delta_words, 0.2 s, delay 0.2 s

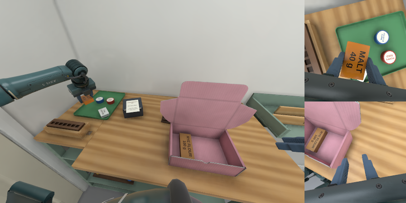R 420 299 182, -26 79 56, 91 0 42, 33. L -381 341 489, -30 91 27, 63 -2 78, 49. Base. Camera 473, 0 60 80, 100 0 0

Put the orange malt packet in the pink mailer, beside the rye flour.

R right 0 L right 89 up 3 near 59 tipnear 1 cw 10 close 3 B500500500
